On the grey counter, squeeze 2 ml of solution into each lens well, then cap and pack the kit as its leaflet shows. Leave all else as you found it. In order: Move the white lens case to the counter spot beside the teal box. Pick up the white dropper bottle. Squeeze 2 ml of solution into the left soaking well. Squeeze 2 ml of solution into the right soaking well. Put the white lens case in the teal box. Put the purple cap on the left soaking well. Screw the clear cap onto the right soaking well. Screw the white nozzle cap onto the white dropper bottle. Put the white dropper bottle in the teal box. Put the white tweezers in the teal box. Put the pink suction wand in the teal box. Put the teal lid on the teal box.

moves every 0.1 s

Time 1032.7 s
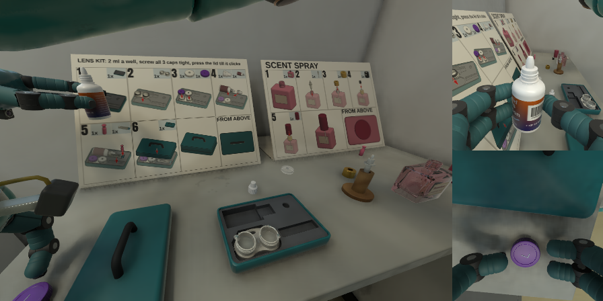C526 R450551269500600500537500407035t500473630i512525630m488526631e515472296 L445509316593519530531501405026t500522645i512479646m488479646e377452241 E486526

R500507500
hold
hold
hold
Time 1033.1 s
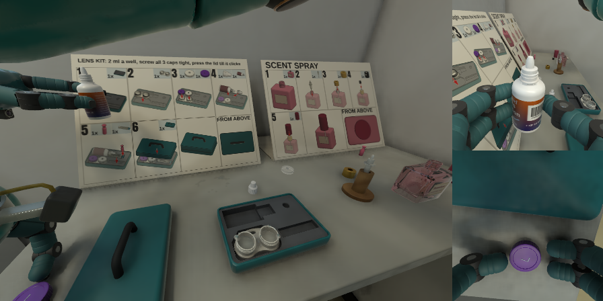C526 R450553269500600500537500407035t500473630i512525630m488526631e515473296 L445509316593519530531501405026t500522645i512479646m488479646e377451241 E486526

R500501500
R500502500
R500503500
R500503500
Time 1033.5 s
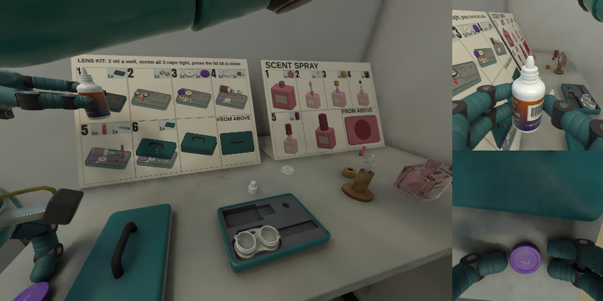C526 R450554269500600500537500407035t500473630i512525630m488526631e515474296 L445509316593519530531501405026t500522645i512479646m488479646e377452241 E486526

R500503500
R500503500
R500500500
hold
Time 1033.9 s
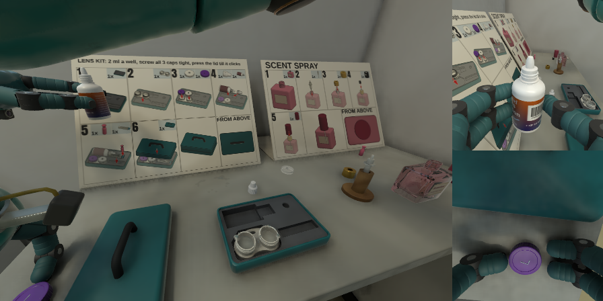C526 R449554269500600500537500407035t500473630i512525630m488526630e515474296 L445509316593519530531501405026t500522645i512479646m488479646e377452241 E486526

hold
hold
hold
hold
